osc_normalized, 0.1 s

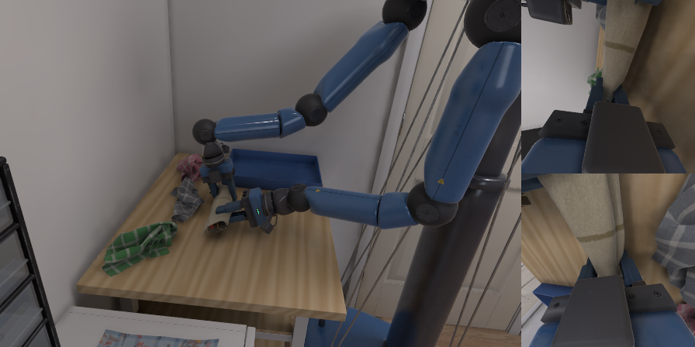R 550 -109 30, -29 3 -96, 95 -8 -29, 44. L 550 16 50, 94 -8 -34, -34 4 -94, 20. Base. Camera 480 828 583, -3 -90 -44, -100 0 6

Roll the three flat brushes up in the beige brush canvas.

[0.001, -0.001, 0.002, 0.003, -0.002, -0.003, 0.10, 0.000, 0.000, 0.000, 0.000, 0.000, 0.000, 0.25, 0.000, 0.000, 0.000]
